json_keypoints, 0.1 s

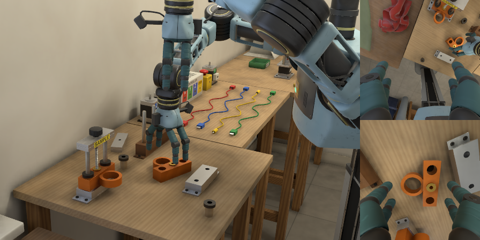R 454 -114 916, 0 0 -100, -70 72 0, 99, tips 19 -58 131, 19 57 131, -19 57 131, -19 -57 131. L 428 126 1205, 0 0 -100, 0 -100 0, 112, tips 19 66 131, 19 -66 131, -19 -66 131, -19 66 131. Base. Camera 404 1100 1477, 1 -93 -36, -100 -3 4
{"right": {"points": [454.2, -113.7, 1036.3, 495.4, -156.4, 916.1, 412.4, -70.7, 916.5], "thumb": [18.6, -58.1, 131.2], "index": [18.6, 57.4, 131.0], "middle": [-18.6, 57.4, 131.0], "ring": [-18.6, -57.4, 131.0]}, "left": {"points": [428.6, 126.2, 1325.5, 428.5, 60.3, 1205.5, 428.4, 192.0, 1205.5], "thumb": [18.6, 66.1, 131.0], "index": [18.6, -66.1, 131.1], "middle": [-18.6, -66.1, 131.1], "ring": [-18.6, 66.1, 131.0]}, "base": [0.0, 0.0, 0.000]}

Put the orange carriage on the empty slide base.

{"right": {"points": [453.9, -113.6, 1034.2, 495.7, -156.5, 914.1, 412.1, -70.3, 914.3], "thumb": [18.6, -57.8, 131.2], "index": [18.6, 58.3, 130.8], "middle": [-18.6, 58.3, 130.8], "ring": [-18.6, -58.3, 130.8]}, "left": {"points": [428.5, 126.2, 1325.5, 428.4, 60.4, 1205.5, 428.4, 192.1, 1205.5]}, "base": [-0.1, 0.0, 0.000]}
